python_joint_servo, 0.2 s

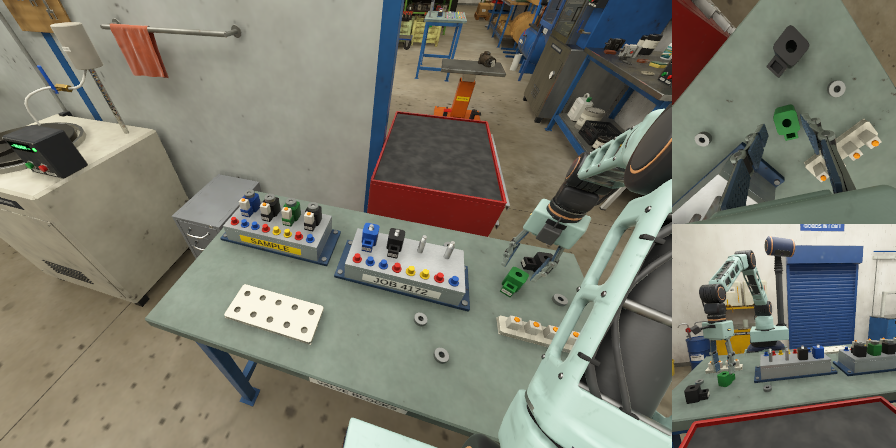R joints 18 38 -1 88 1 54 8, 550 -180 76, -1 0 -100, -47 -88 0, 60. Torso joints 399. Base. Head 17 44. Camera -1 159 640, 69 21 -69, 29 -96 0
arm.servo_j([0.319, 0.670, -0.020, 1.531, 0.016, 0.951, 0.141])
arm.gripper.move(0.060)
torso.move(0.399)
base.move(0.000, 0.000, 0.000)
head.move(0.292, 0.763)

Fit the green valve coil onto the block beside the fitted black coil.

arm.servo_j([0.322, 0.672, -0.020, 1.533, 0.016, 0.946, 0.138])
